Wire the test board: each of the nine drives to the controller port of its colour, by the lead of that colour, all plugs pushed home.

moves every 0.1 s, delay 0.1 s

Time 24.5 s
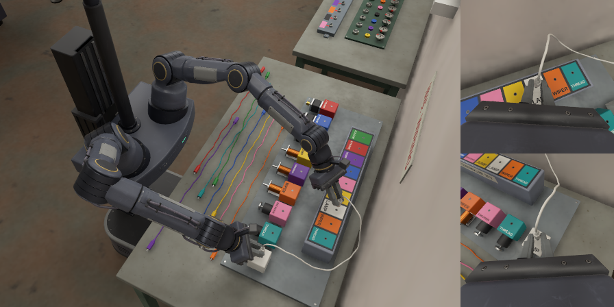C553 R529790376563577511517500401013e424707384 L592784414541577451423500436014e514727500

R500513502 L500512502
R499509501 L499510502
R499507501 L499508502
R499506501 L499505502
R500505501 L499504502
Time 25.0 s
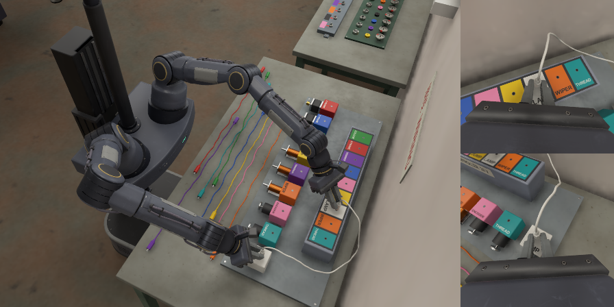C553 R529796376563577511517500401013e425710383 L592789414541577451423500436014e515729500

R499503501 L499504502
R499502501500500500500 L499504502500500500500
hold
R500502501
hold
R500502501
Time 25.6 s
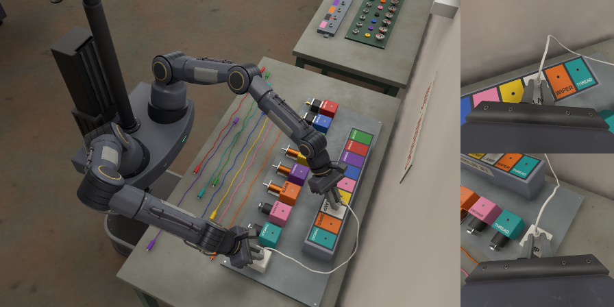C553 R529797376564576511517500401013e425712382 L592790414542576450423500436014e515729500

R500505501 L499506502
R500508501 L499509502
R500509501 L499512502
R499511501 L499515502
R499512501 L499516502
R499510501 L499514502
